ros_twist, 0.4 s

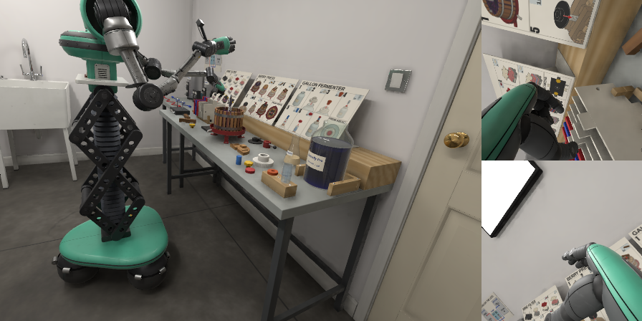R 509 -42 1283, 33 94 2, 90 -32 29, 96, tips 15 -12 123, 21 106 124, 4 106 125, -13 107 122, -28 104 102. L 661 318 973, -1 71 -71, -100 -1 0, 33, tips 15 -13 124, 15 -78 126, 6 -44 74, -10 -40 66, -21 -39 60. Base. Camera -60 -1313 1184, 48 80 -35, 87 -48 10

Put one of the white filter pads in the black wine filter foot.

right_twist: {linear: {x: 0.000, y: 0.000, z: 0.000}, angular: {x: 0.00, y: 0.00, z: 0.00}}
right_gripper: {position: 0.096}
right_thumb: {thumb_x: 0.000, thumb_y: 0.000, thumb_z: 0.000}
right_index: {index_x: 0.000, index_y: 0.000, index_z: 0.000}
right_middle: {middle_x: 0.000, middle_y: 0.000, middle_z: 0.000}
right_ring: {ring_x: 0.000, ring_y: 0.000, ring_z: 0.000}
right_little: {little_x: 0.000, little_y: 0.000, little_z: 0.000}
left_twist: {linear: {x: 0.000, y: 0.000, z: -0.056}, angular: {x: 0.01, y: 0.02, z: 0.00}}
left_gripper: {position: 0.021}
left_thumb: {thumb_x: 0.000, thumb_y: -0.016, thumb_z: 0.000}
left_index: {index_x: 0.000, index_y: 0.018, index_z: 0.000}
left_middle: {middle_x: 0.000, middle_y: 0.000, middle_z: 0.000}
left_ring: {ring_x: 0.000, ring_y: 0.000, ring_z: 0.000}
left_little: {little_x: 0.000, little_y: 0.000, little_z: 0.000}
cmd_vel: {linear: {x: 0.000, y: 0.000}, angular: {z: 0.000}}
